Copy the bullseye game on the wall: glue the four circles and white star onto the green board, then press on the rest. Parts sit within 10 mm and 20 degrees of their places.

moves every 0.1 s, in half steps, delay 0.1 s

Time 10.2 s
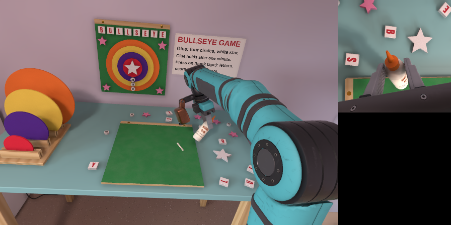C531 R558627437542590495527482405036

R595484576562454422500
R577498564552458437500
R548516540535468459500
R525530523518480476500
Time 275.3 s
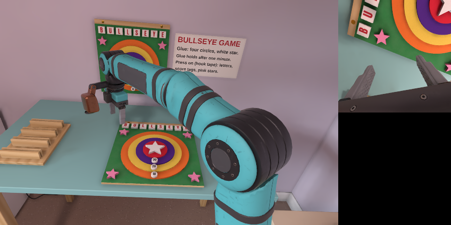C531 R457619427500600500561500421080

R503496497
hold
hold
hold
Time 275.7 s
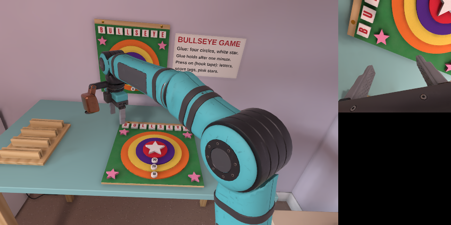C531 R457619427500600500561500421080

done
